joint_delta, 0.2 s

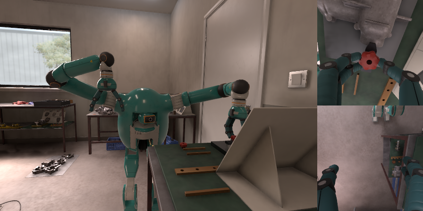R joints 129 81 -63 121 124 -105 -15, 369 -199 1083, 0 0 -100, 0 100 0, 126, tips 0 -75 146, 12 74 147, -12 74 147. L joints 113 95 -81 95 -74 91 35, 498 409 963, 0 -2 -100, 99 17 0, 31, tips 0 24 145, 12 -26 146, -12 -23 146. Torso joints 396. Base. Camera 1124 -63 1178, -98 15 -10, 15 99 2

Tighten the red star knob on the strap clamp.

R501499500500500500501500 L498503501498500500485485t500481493i500516495m500513496 B500500500
